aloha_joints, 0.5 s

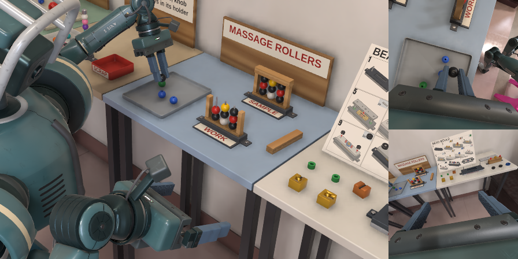R joints 50 58 -6 141 -91 76 23, 374 -157 273, 62 66 -42, 73 -68 0, 110. L joints -44 63 79 93 -89 110 -55, 249 601 93, 29 -24 -92, -60 -80 2, 22. Torso joints 277. Base. Camera 385 -776 820, -2 84 -55, 100 5 4
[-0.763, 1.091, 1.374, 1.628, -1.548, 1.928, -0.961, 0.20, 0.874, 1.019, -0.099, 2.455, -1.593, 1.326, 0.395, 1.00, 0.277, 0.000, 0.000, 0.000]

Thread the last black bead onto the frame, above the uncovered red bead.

[-0.710, 1.343, 1.184, 1.666, -1.422, 1.765, -0.718, 0.00, 0.873, 1.019, -0.098, 2.455, -1.593, 1.326, 0.394, 1.00, 0.277, 0.000, 0.000, 0.000]
